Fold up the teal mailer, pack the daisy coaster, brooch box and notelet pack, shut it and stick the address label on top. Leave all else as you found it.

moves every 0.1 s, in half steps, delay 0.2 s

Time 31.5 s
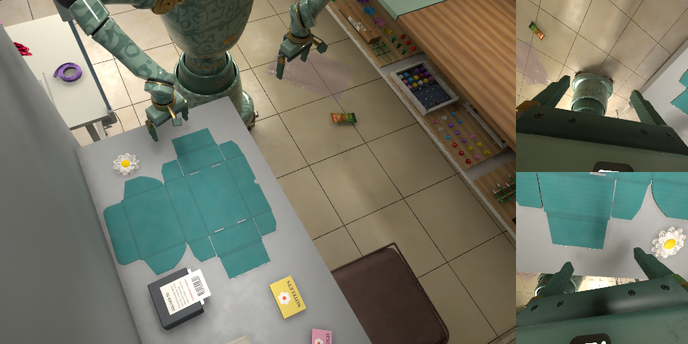C561 R453756427500600501428501430110e406653454 L549739481499600500429500430110e587681544

hold
B501501500
B503502499
L501500502 B506504498
B510507497
R501498502 B513509496
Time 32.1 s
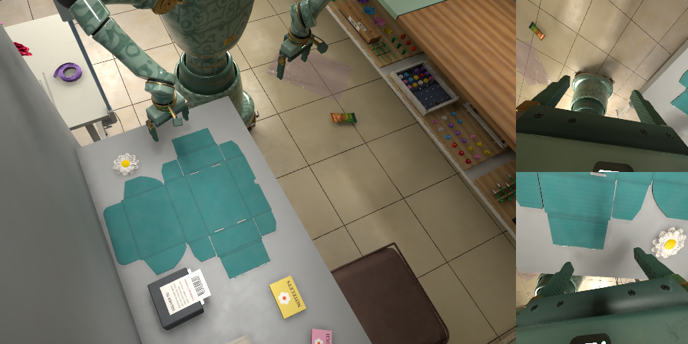C561 R454756427500600501428501430110e407653454 L551739481499600500428500430110e589681543

R501498502 B516511496
B518513495
B520515494
B522516494
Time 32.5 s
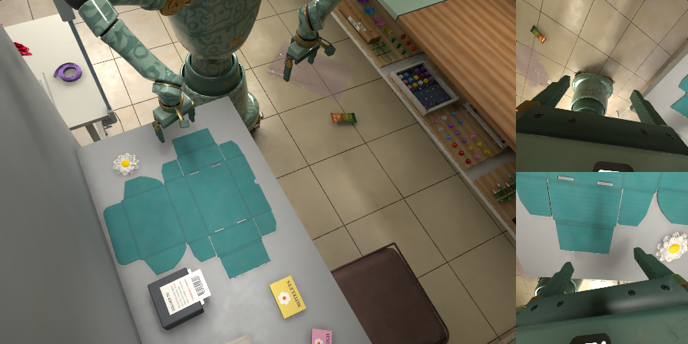C561 R460756426500600501427501431110e413653453 L558740478499600500428500431110e597681540

B524517493
B525517493
B525518493
B525518493
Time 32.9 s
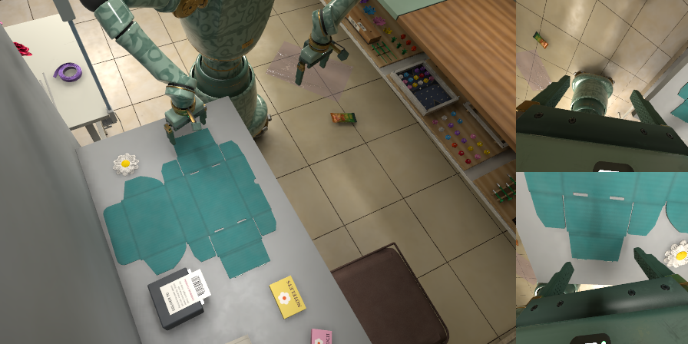C561 R469756424500600501426501433110e423653452 L568740474499600500426500433110e608681535

B526518492
B525518493
B524517493
B523516494
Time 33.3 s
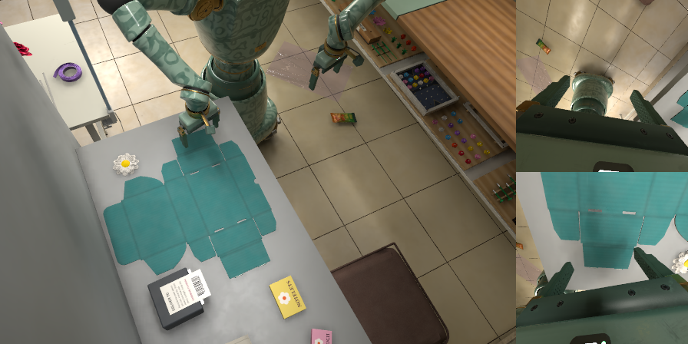C561 R480756421500600501424501435110e434653451 L580740470499600500425500434110e621681530

L498498501 B521515494
B519514495
B517512495
B514509496
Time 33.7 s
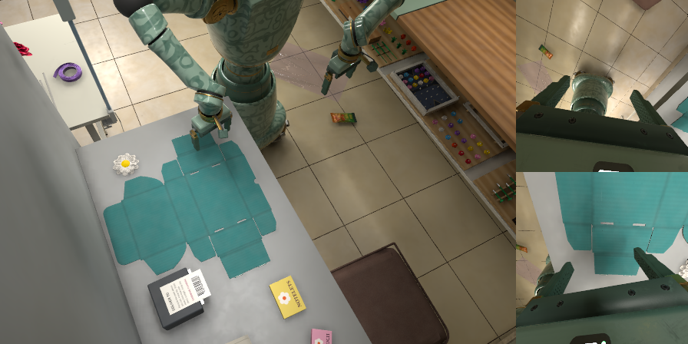C561 R488756419500600501423501436110e443653449 L589740466499600501423500436110e631681525

B511507497
B508506498
hold
B501501499
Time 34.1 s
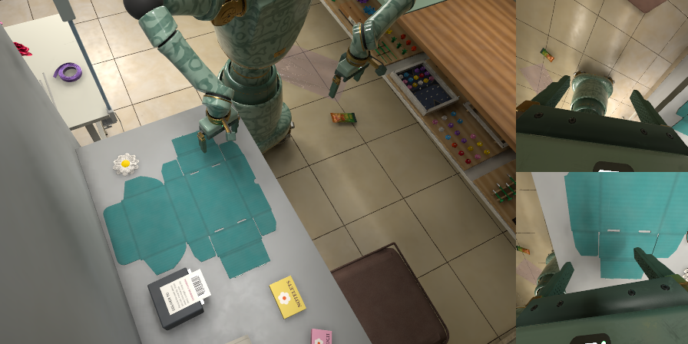C561 R493756417500600501423501437110e448653448 L594740463499600501423500436110e637681522

B501501497
B503502494
B504504492
B505505488
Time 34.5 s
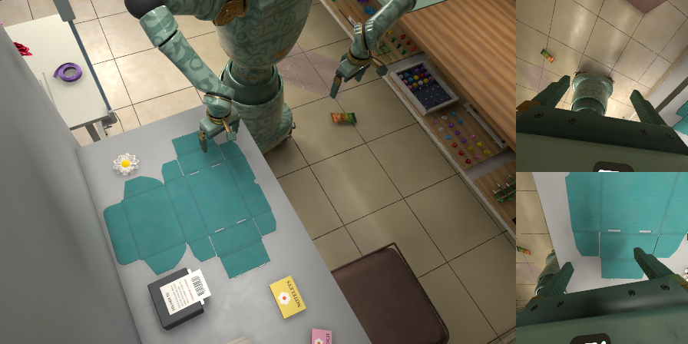C561 R492756418500600501422501437110e448653449 L594739462499600500422500437110e638681521

B507506484
B509507481
B510509478
B511510475
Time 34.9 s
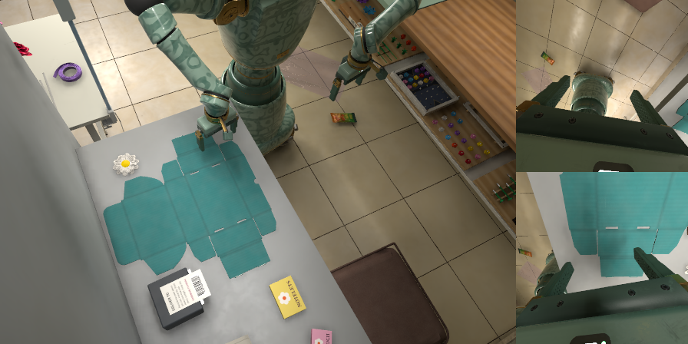C561 R490756418500600501419501441110e447653452 L593739458499600500419500441110e640681515

B513511472
B515512469
B516513466
B517514463
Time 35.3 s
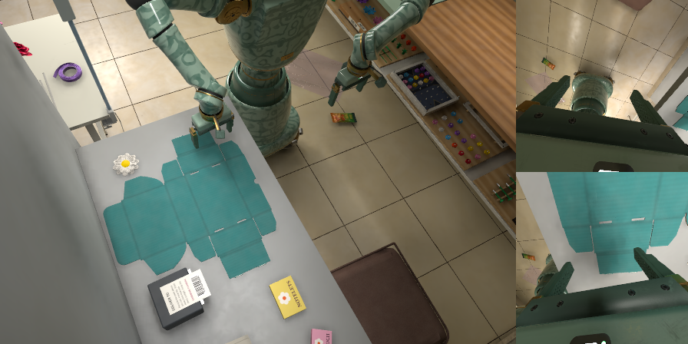C561 R486756420500600501415501448110e446653457 L592739451499600501415500448110e643681504

B518515460
B519515458
B521516456
B522518453
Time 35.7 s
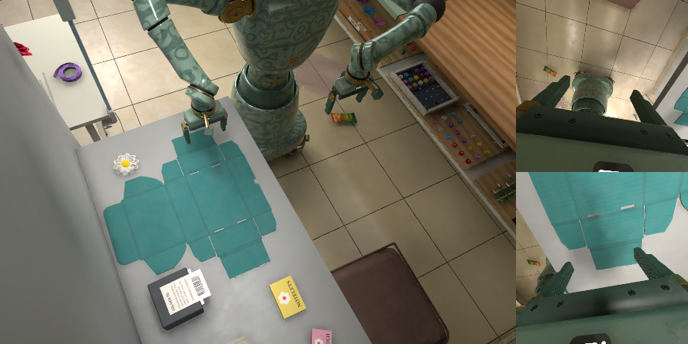C561 R480756423500600501409501459110e444653464 L589739442499600501409500458110e646681487

B523519451
B524519449
B525519447
B525520445
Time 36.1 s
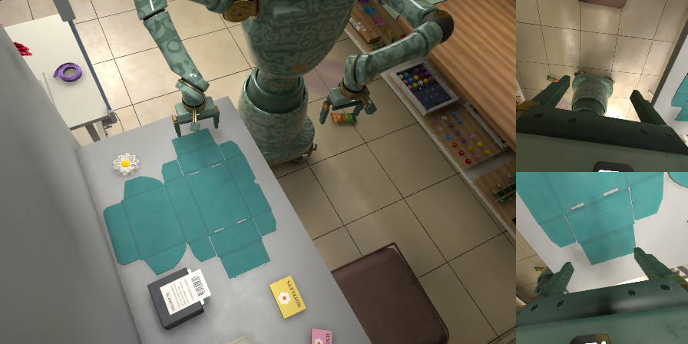C561 R473756428500600501404501473110e444653474 L584739430499600501404500472110e647681467

B526521444
B527521443
B527521442
B528522440
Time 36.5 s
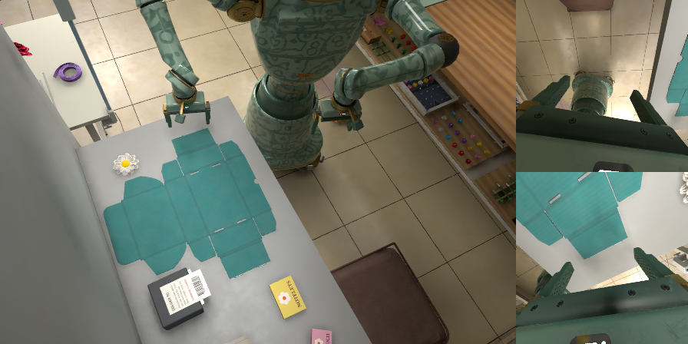C561 R466756435501600501401501489110e445653485 L575739418500600501401500489110e644681443

B528523439
B529523439
B529522439
B529522438
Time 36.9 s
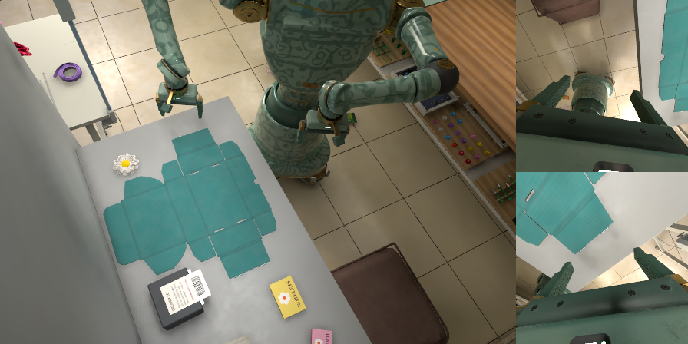C561 R460756443501600500400501508110e449653496 L564739406500600501400500507110e636681419

B529523438
B529523438
B529523439
B528522439
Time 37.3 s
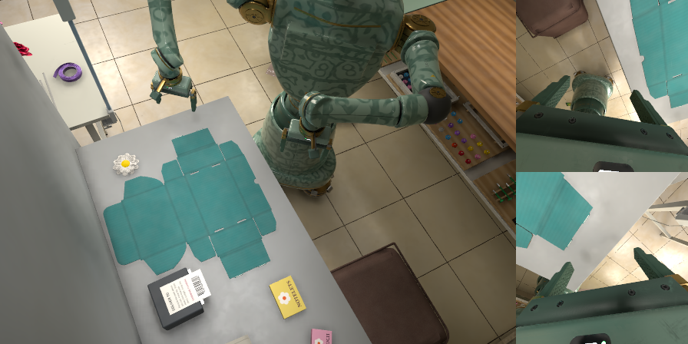C561 R455756453501600500404501526110e454653507 L551740397500600501403500526110e624681396

B528522440
B528522440
B527522441
B527521443
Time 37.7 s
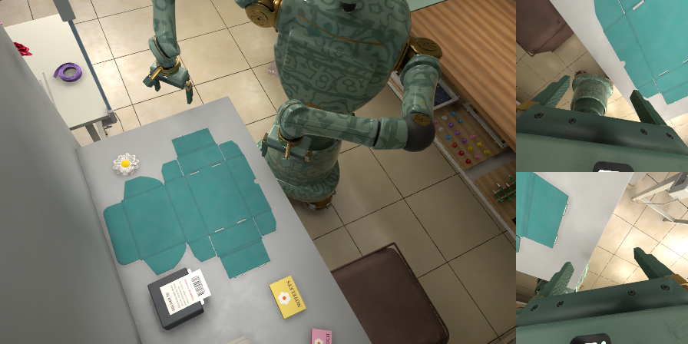C561 R452756463501600500410501544110e462653516 L536739390500600501410500543110e607681376

B526520445
B525520446
B524520447
B524519449
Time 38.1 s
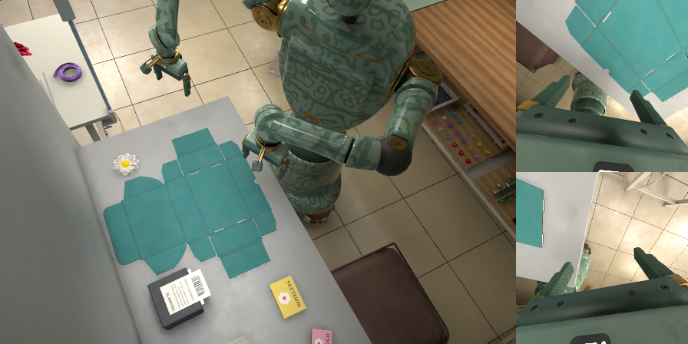C561 R451756473501600500419501558110e470653524 L522740387500600501419500558110e590681360

B523518452
B522517454
B520516456
B519516458
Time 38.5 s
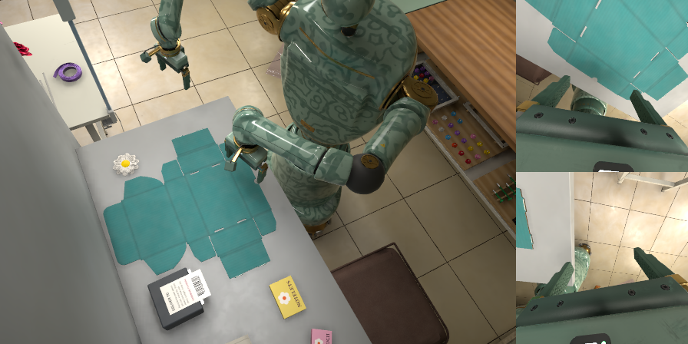C561 R452756481501600500429501570110e478653529 L509740385500600501428500570110e572681349

B518515461
B517514464
B515513467
B514512469
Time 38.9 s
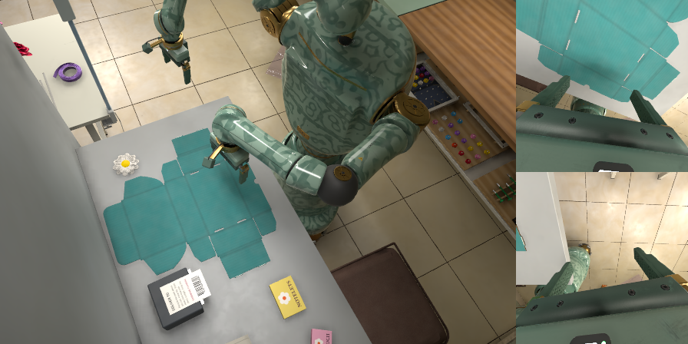C561 R454756488501600500437501578110e485653532 L498740386501600501437500578110e557681342

B513510472
B511509475
B510508479
B508507482
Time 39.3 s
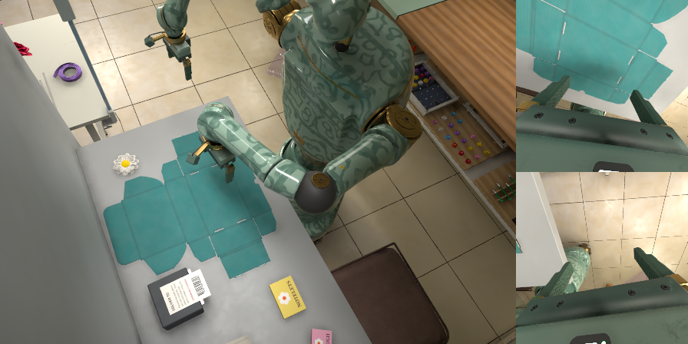C561 R455756492501600500445501583110e490653534 L491740387501600501444500583110e545681339

B507506485
B505505488
B504503492
B502502496
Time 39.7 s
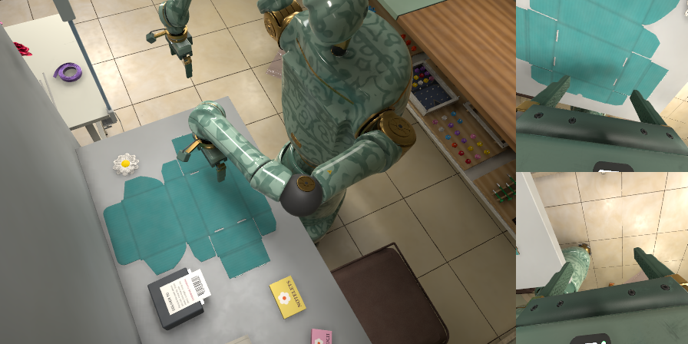C561 R456756495501600500449501586110e493653534 L487740388501600501448500586110e539681337

hold
hold
hold
hold
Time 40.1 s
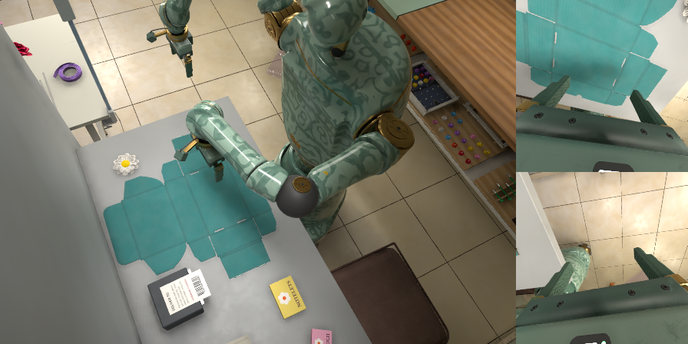C561 R457756495501600500449501586110e494653534 L486740388501600501449500586110e538681337

R500496500 L500496500
R502484499e505492507 L503482501e506462509
R503468501e507480512 L503466501e512432515
R503458503e506470510 L503456501e514424518
R503460501e503472507 L503460501e513436516
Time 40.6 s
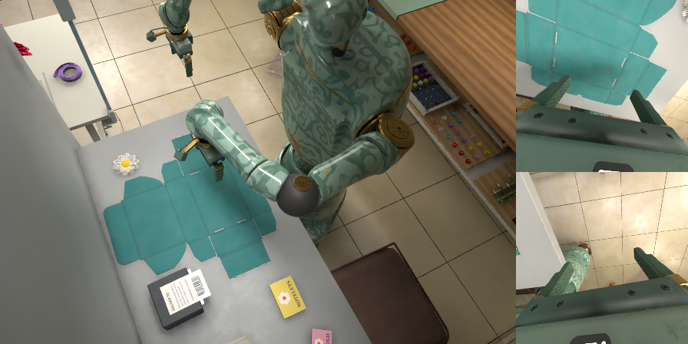C561 R456754495501600500449501586110e495651536 L486737388501600501449500586110e539673338

R499474498e498480507 L499474498e508452514
Le504474509
L500500500
hold
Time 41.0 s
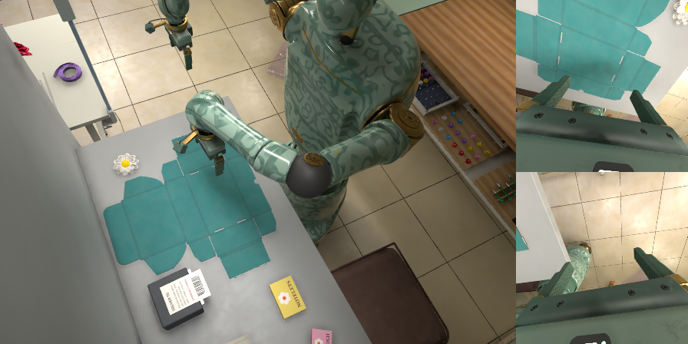C561 R457747495501600500449501586110e494646537 L486730388501600501449500586110e541663342

hold
hold
hold
L501500502502498499500
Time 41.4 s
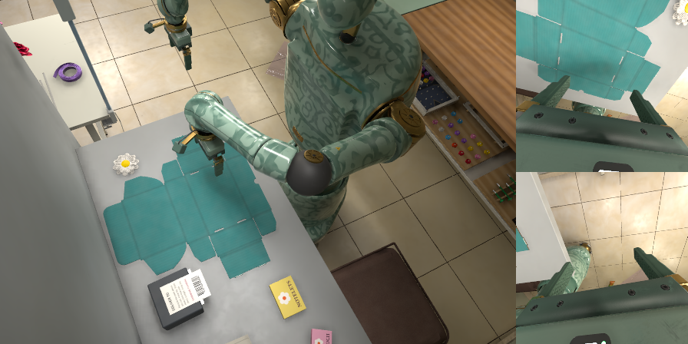C561 R456747495501600500449501586110e494646537 L486730388501600501449500586110e541663342

L503502507504496499500
L507504517510492498500e500498500
L510508524514488497500e501502497
L511508532519484493500e499506498
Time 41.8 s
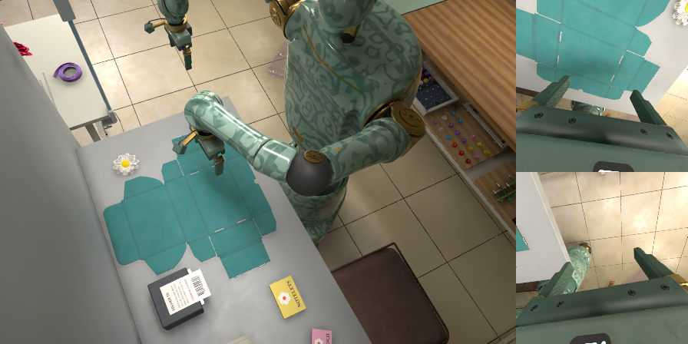C561 R456747495501600500449501586110e495646537 L487731389501600503447498585110e541663341

L512508541524478490500e499512496
L513508549528472489500e502512493
L515506554531468486500e502512493
L515502561534462482500e503516490
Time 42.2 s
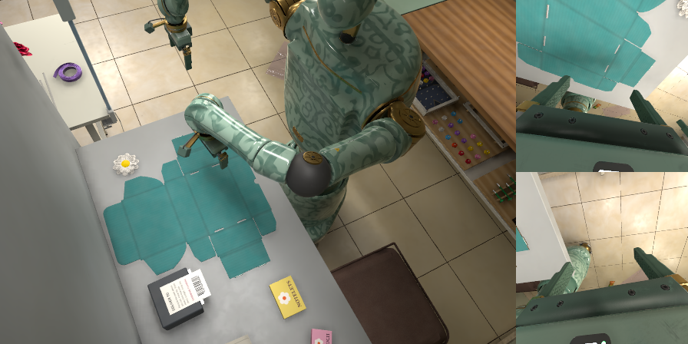C561 R456747495501600500449501586110e495646537 L489733397506598519435489575110e541665341

L511496567539456478500e499522492
L508490570541450473500e501522491
L503484572545444467500e501522491
L496474571547440462500e503520490
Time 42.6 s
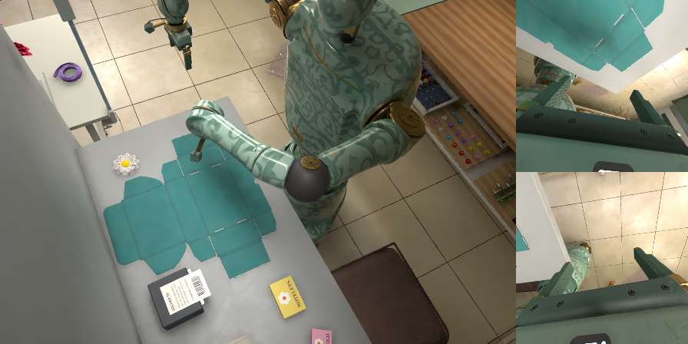C561 R457747495501600500449501586110e495646537 L492733411510588546414485548110e541669339

L485468564547434456500e501524491
L473460556549430450500e504526488
L459452549551426445500e506524487
L446442537552424441500e504520490
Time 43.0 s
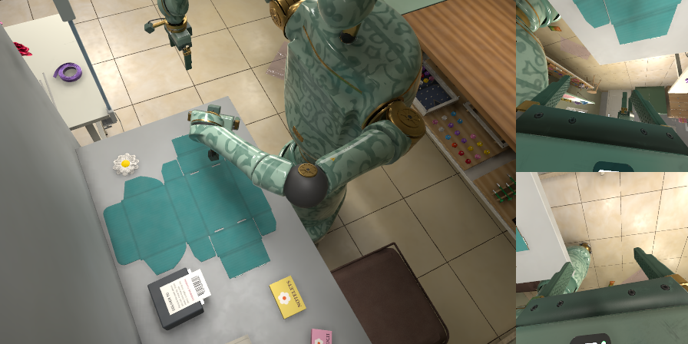C561 R456747495501600500449501586110e495646537 L489727426505565576400507501110e541673338

L433436520554422436500e506516489
L422430503555422433500e506510489
L412426485557420432500e508504488
L410426469559420431500e510498487
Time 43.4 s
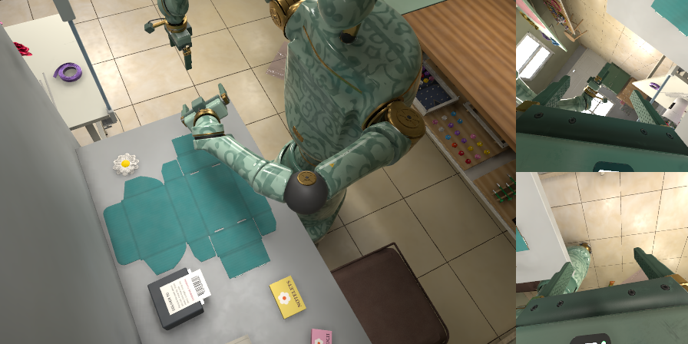C561 R456747495501600500449501586110e495646537 L477714432479535591428558461110e542676336

L414428452561422431500
L423436440562424428500
L434446431564426427500
L450462427564430429500
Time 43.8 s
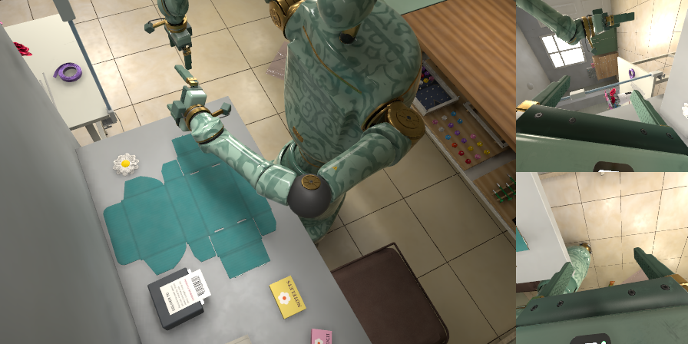C561 R457747495501600500449501586110e495646537 L458699424442519579494596472110e544674334

L468480429563432430500e513490489
L484494433560436429500e512488491
L502506441556440430500e510484494
L520516447553442432500e509486494
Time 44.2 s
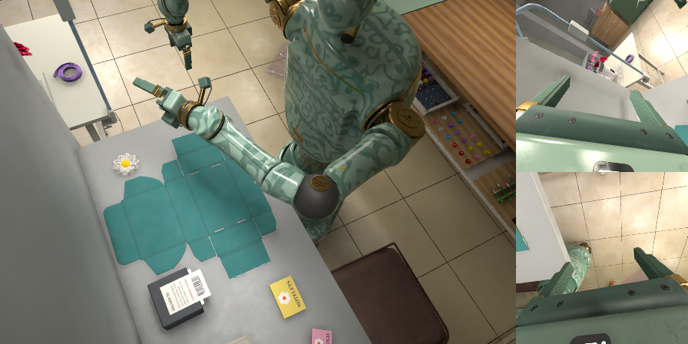C561 R457747495501600500449501586110e495646537 L448693409419528552547583529110e546670332

L535526454546444432500e509486494
L548534457542446432500e510486494
L558544456538446433500e512492491
L564558449532446434500e511500489
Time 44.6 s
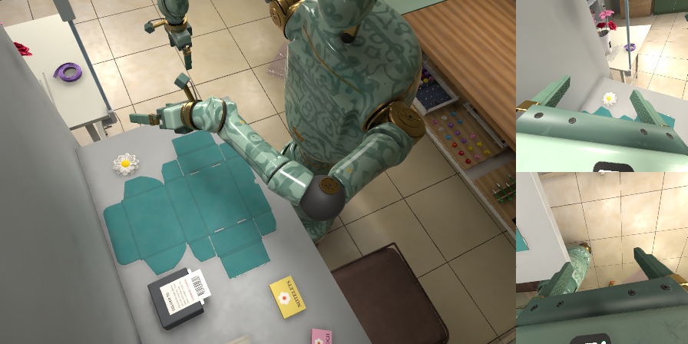C561 R456747495501600500449501586110e495646537 L453698398423554533556534576110e549668330

L568574439525444434500e512506487
L570586432517442435500e508514488
L571592424511444440500e509522486
L569592423505448447500e507528486
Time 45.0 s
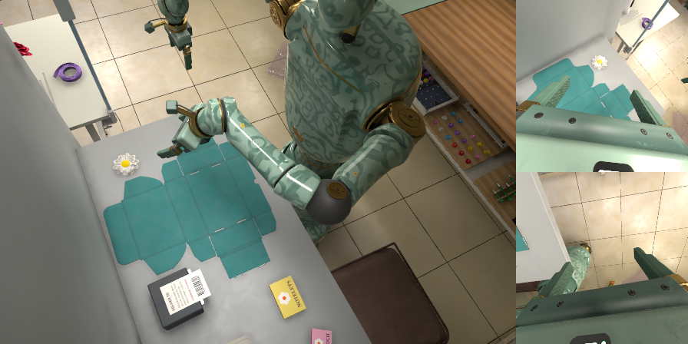C561 R456747495501600500449501586110e495646537 L467712386446582520525493597110e552669327

L567588424500452451500e509530486
L564582429496458457500e508530488
L559572438494464464500e507526491
L551560450495470470500e509526490
